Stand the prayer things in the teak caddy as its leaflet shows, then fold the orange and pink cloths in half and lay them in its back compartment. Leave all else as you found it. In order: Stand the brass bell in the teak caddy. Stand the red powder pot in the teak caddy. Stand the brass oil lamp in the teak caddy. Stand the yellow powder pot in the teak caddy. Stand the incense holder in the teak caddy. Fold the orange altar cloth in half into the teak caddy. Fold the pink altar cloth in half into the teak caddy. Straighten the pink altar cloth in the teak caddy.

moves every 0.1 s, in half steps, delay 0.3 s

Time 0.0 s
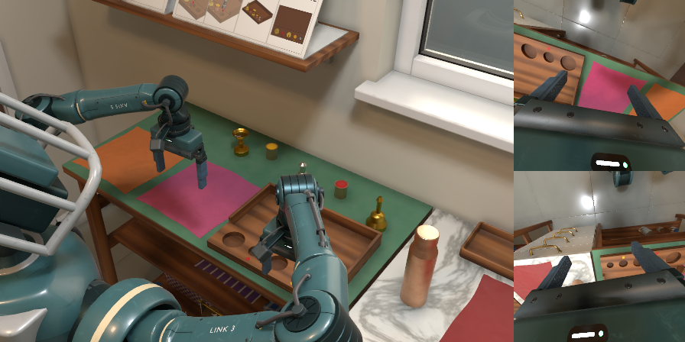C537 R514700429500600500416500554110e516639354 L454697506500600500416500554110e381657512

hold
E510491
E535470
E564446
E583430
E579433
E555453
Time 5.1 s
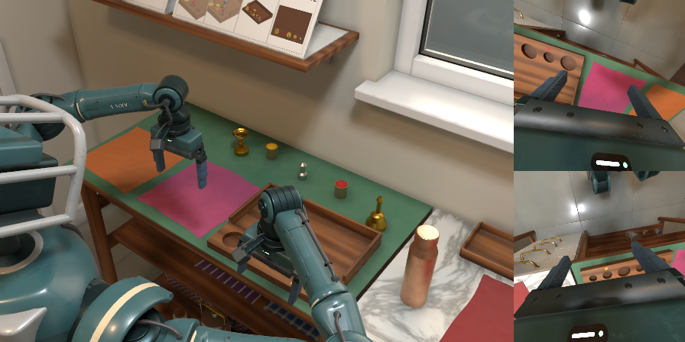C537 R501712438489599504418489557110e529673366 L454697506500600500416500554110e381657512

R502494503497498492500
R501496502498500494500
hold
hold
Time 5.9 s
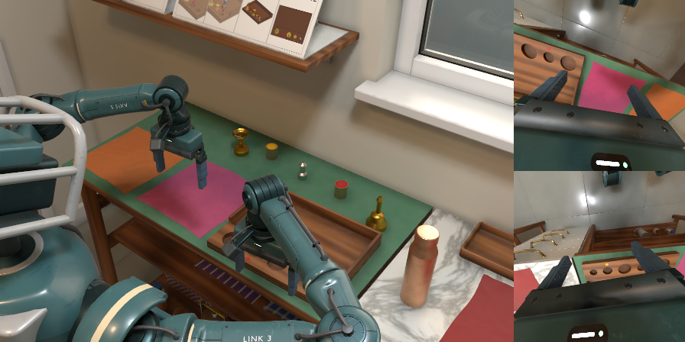C537 R501710440500600500416500554110e529667372 L454697506500600500416500554110e381657512

B508513497
B510517497
B513521496
B515525495
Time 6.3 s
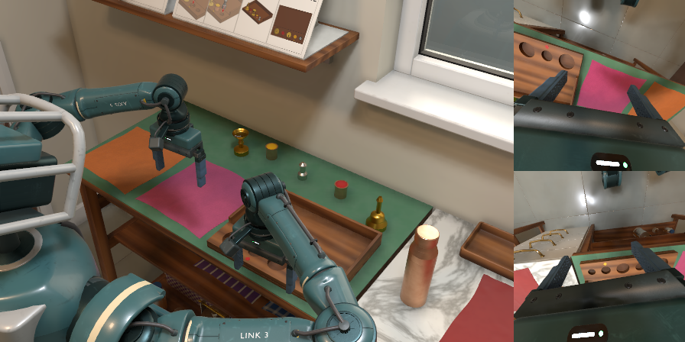C537 R500710442500600501416500555110e528667373 L453697508500600500416500555110e380657514

B516528494
B518530494
B520533493
B521536493
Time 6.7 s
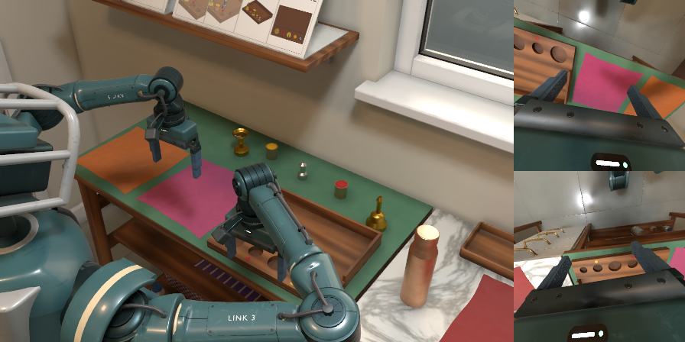C537 R496710450500600501417500556110e524667380 L450697517500600500417500556110e377657523

B522537492
B523538492
B523539492
B523540492
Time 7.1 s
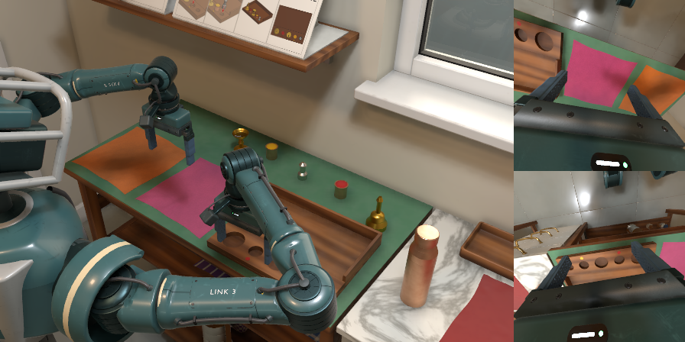C537 R489710463500600500418500557110e516667392 L445697530500600500418500557110e372657537

B524540492
B524540492
R501500502 B523539492
B522537492
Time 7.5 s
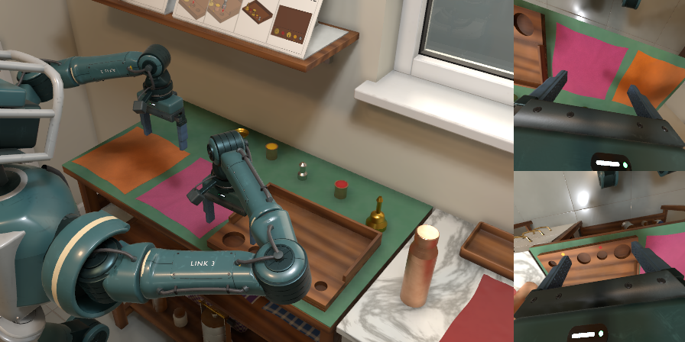C537 R482710478500600500420500559110e507667406 L439696546500600500420500559110e367657555

B521535493
B520533493
B518531494
B516528494
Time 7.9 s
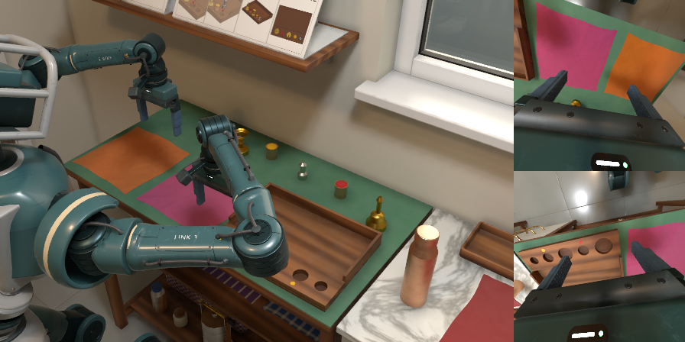C537 R476709493500600500421500561110e499667421 L434697562500600500421500561110e362657572

B515524495
B513521496
B510517497
B508514497
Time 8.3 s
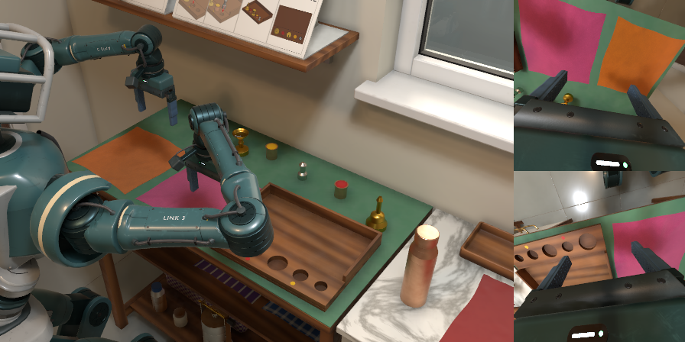C537 R471710505500600500422500563110e493667433 L431697574500600500422500563110e359657587

B506510498
B503506499
hold
hold
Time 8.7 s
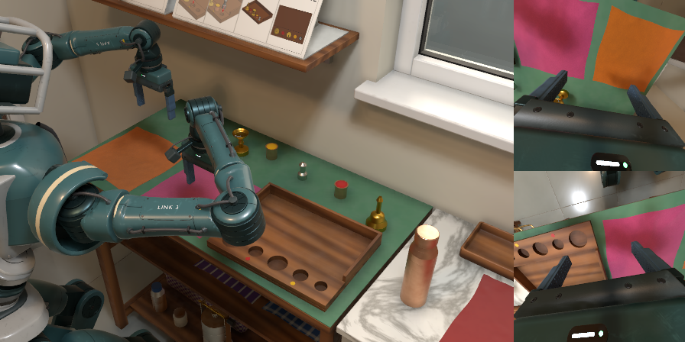C537 R468709511500600500423500563110e489667439 L429697581500600500423500563110e357657595

hold
hold
hold
R520500499503502497496 L494500499500494500496
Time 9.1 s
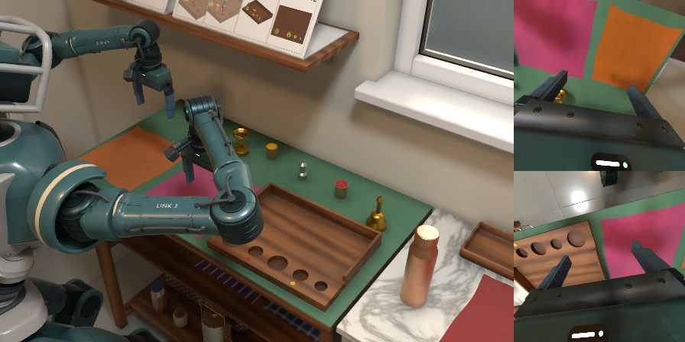C537 R468710512500600500423500563110e489667441 L429697582500600500423500563110e356657596

R544500500503506495489 L490500500500486500487
R570500500506508492500 L483500501500476500500
R590502499508510488492 L477500501500470500486
R604502497510512487500 L473500499500466500500
R608500499511512485493 L472498500500464500488
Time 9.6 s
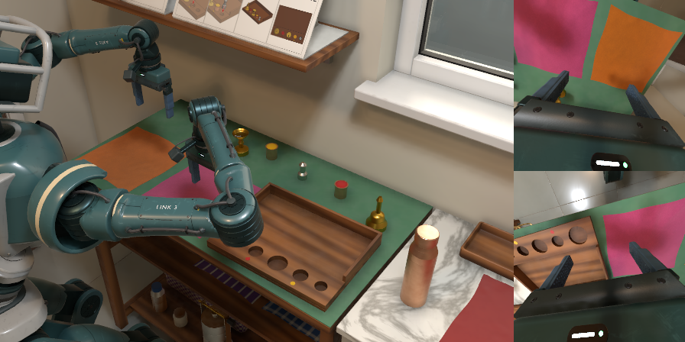C537 R472709512502600502424500565099e488668439 L428697582500600500420500560100e356657597

R612500501511512485500 L472498500500462500500
R614500500511514485492 L472500500500462500489
R614500500511514485500 L472500500500462500500
R611500499513512484492 L472500500500464500489
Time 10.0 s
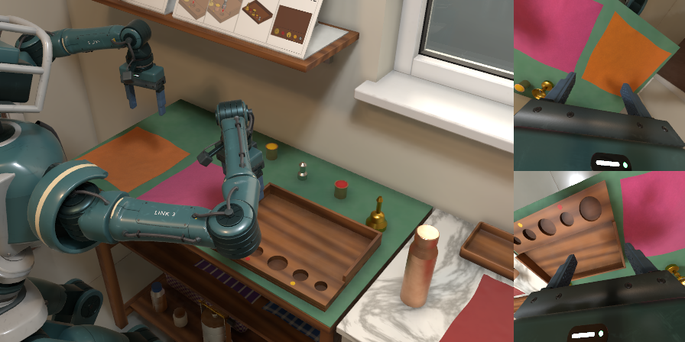C537 R493710512511599508429502571084e487670434 L422696582500600500408500539078e351657599

R611500499512512483500e500500500 L472498500500464500500
R612500498510514484492e501498504 L473500499498464501490
R614498500511514485500e504496515 L474500500498464501500
R612500501511512485492 L476500502500468500496
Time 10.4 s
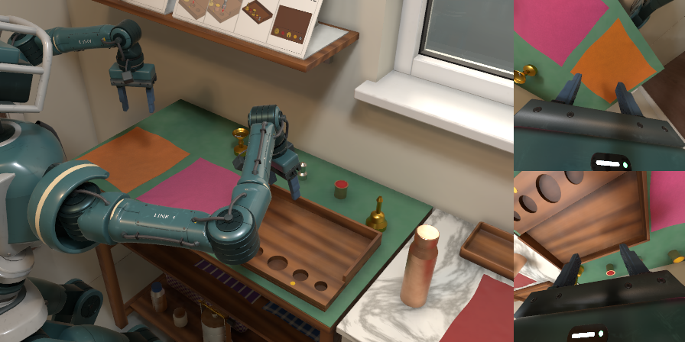C537 R516710512521597515437502577068e487672432 L416696582500600500401500513058e345657601

R612498501513512484500 L480498501500474500500
R609500501513512484495 L486500499500482500500
R602508504511512485500 L494500499500490500500
R590518506508510488500
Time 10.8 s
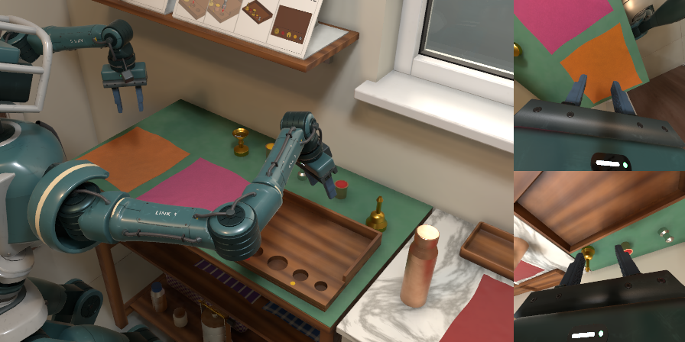C537 R539710511532593519445502583051e487671435 L411696582500600500401500487044e340656602

R564526509
R537530511502502496500
R515520509
hold
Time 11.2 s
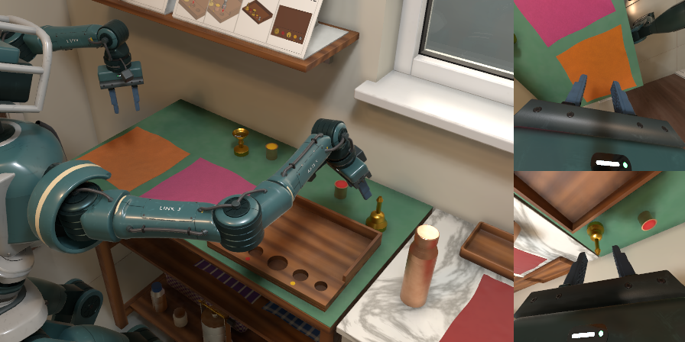C537 R561711511542588523452500588046e489673442 L409696582500600500402500478044e338656602

hold
R512514508
R524530514
R531544519
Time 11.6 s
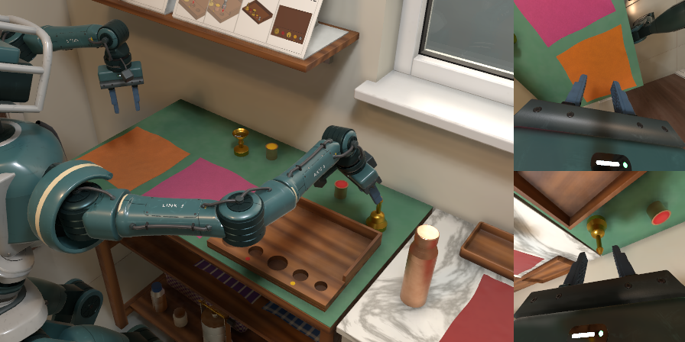C537 R566715512544587523453500588046e490674446 L409696582500600500402500478044e338656602

R531544516
R524544514
R520538512
R512522505
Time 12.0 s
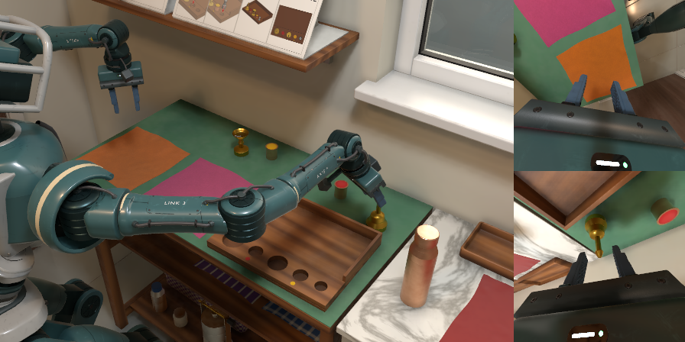C537 R570721515544587523453500588046e491676451 L409696582500600500402500479044e338656602

R504508502
hold
R500500500500500500460
hold
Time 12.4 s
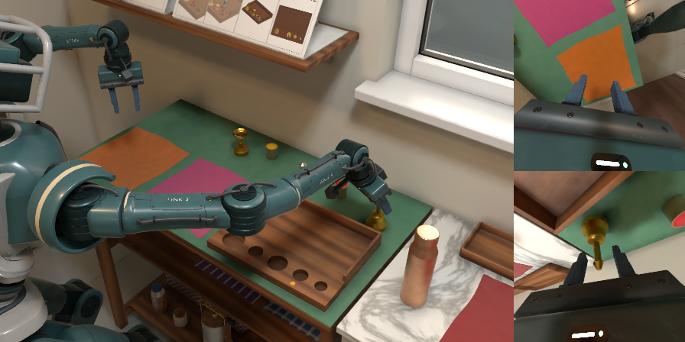C537 R574728517544587523453500588046e491679458 L409696582500600500402500479044e338656602

hold
hold
hold
hold
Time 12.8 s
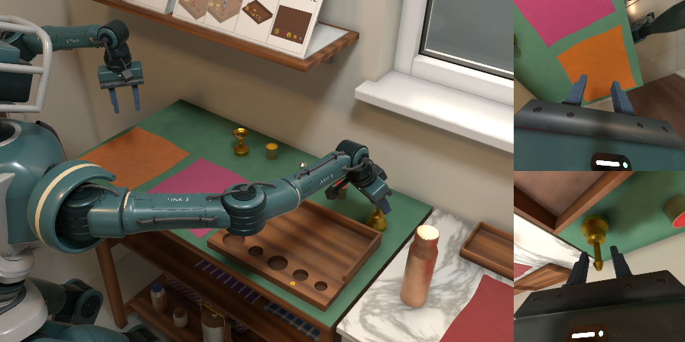C537 R574728517544587523453500588035e491679458 L409696582500600500402500479044e338656602

hold
hold
R500480500e502486499
R497460503e499474498
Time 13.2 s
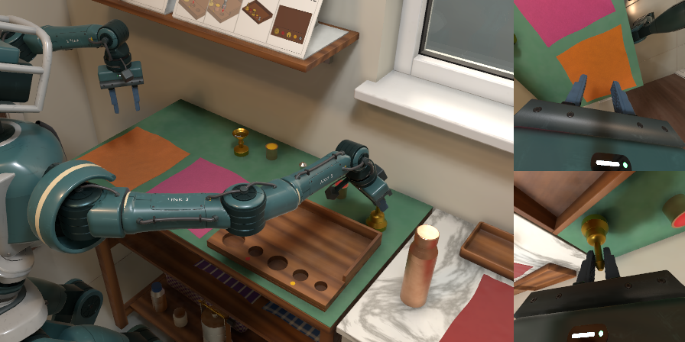C537 R574728517544587523453500588016e491679458 L409696582500600500402500479044e338656602

R485440510500496500500
R465436521500488500500
R443440534500478500500
R422452544500472500500
R408462539501466502500
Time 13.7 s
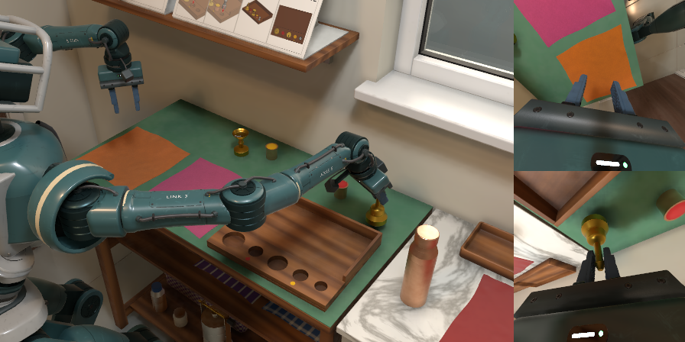C537 R573722518544587524452500588016e491675457 L409696582500600500402500479044e338656602

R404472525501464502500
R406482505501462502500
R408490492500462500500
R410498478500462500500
